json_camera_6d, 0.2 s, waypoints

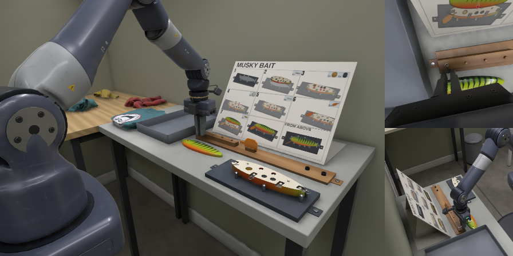R 31 13 850, 6 94 34, 77 17 -61, 10. Base. Camera 332, -6 -94 -33
{"arm": {"position": [0.031, 0.013, 0.850], "rotation": [0.633, -0.295, 0.716, 0.772, 0.172, -0.611], "gripper": 0.010}, "base": [0.000, 0.000, 0.000]}

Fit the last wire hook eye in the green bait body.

{"arm": {"position": [0.033, 0.000, 0.838], "rotation": [0.631, -0.297, 0.716, 0.773, 0.174, -0.610], "gripper": 0.007}, "base": [0.000, 0.000, 0.000]}
